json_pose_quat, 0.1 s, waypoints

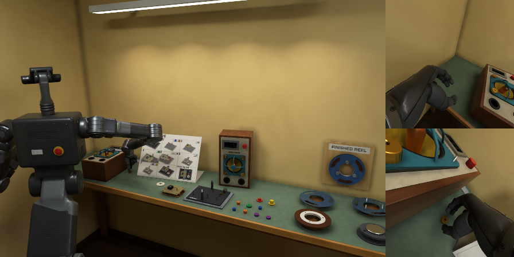R 454 -303 33, 0 0 -100, 100 1 0, 32, tips 15 23 124, 24 70 125, 6 70 125, -10 40 66, -22 39 60. L 403 130 222, 25 -66 -71, -94 -35 0, 29, tips 15 -25 124, 24 -68 125, 6 -69 126, -10 -40 66, -21 -39 60. Base. Camera -1505 -610 836, 96 -7 -26, -8 -100 -2
{"right": {"position": [0.454, -0.303, 0.033], "rotation": [0.000, -0.704, -0.711, 0.000], "gripper": 0.032, "thumb": [0.015, 0.023, 0.124], "index": [0.024, 0.070, 0.125], "middle": [0.006, 0.070, 0.125], "ring": [-0.010, 0.040, 0.066], "little": [-0.022, 0.039, 0.060]}, "left": {"position": [0.403, 0.130, 0.222], "rotation": [0.218, 0.758, -0.528, 0.314], "gripper": 0.029, "thumb": [0.015, -0.025, 0.124], "index": [0.024, -0.068, 0.125], "middle": [0.006, -0.069, 0.126], "ring": [-0.010, -0.040, 0.066], "little": [-0.021, -0.039, 0.060]}, "base": [0.000, 0.000, 0.000]}

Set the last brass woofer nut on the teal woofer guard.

{"right": {"position": [0.455, -0.303, 0.021], "rotation": [-0.001, -0.702, -0.712, -0.004], "thumb": [0.014, 0.024, 0.124], "index": [0.023, 0.070, 0.125], "middle": [0.007, 0.070, 0.125], "little": [-0.021, 0.039, 0.060]}, "left": {"position": [0.403, 0.131, 0.221], "rotation": [0.220, 0.759, -0.527, 0.314], "thumb": [0.015, -0.024, 0.124]}}
